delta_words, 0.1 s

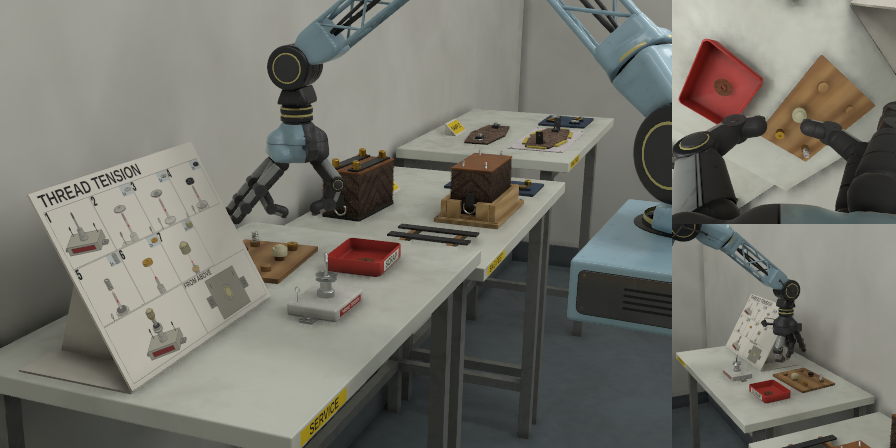R -67 472 1780, 2 100 0, -96 2 -27, 41, tips 0 -33 158, 30 125 157, 0 31 160, -30 125 157. Camera 578, 0 27 96, 100 0 0

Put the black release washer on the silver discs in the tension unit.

R left 41 down 16 away 34 tipaway 0t500499500i500500500m500500500r500500500
